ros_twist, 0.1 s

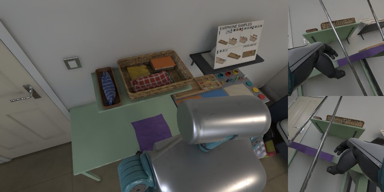R 204 -152 -8, 67 57 -47, 57 1 82, 58, tips 15 11 124, 22 83 125, 4 83 125. L 199 137 -7, 68 -57 -47, -57 0 -82, 57, tips 15 -11 124, 21 -83 125, 4 -83 125. Base. Camera -12 260 1095, 53 -24 -81, -33 -94 6

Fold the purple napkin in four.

right_twist: {linear: {x: 0.000, y: 0.000, z: 0.000}, angular: {x: 0.00, y: 0.00, z: 0.00}}
right_gripper: {position: 0.058}
right_thumb: {thumb_x: 0.000, thumb_y: 0.000, thumb_z: 0.000}
right_index: {index_x: 0.000, index_y: 0.000, index_z: 0.000}
right_middle: {middle_x: 0.000, middle_y: 0.000, middle_z: 0.000}
left_twist: {linear: {x: 0.000, y: 0.000, z: 0.000}, angular: {x: 0.00, y: 0.00, z: 0.00}}
left_gripper: {position: 0.058}
left_thumb: {thumb_x: 0.000, thumb_y: 0.000, thumb_z: 0.000}
left_index: {index_x: 0.000, index_y: 0.000, index_z: 0.000}
left_middle: {middle_x: 0.000, middle_y: 0.000, middle_z: 0.000}
cmd_vel: {linear: {x: 0.000, y: 0.000}, angular: {z: 0.00}}
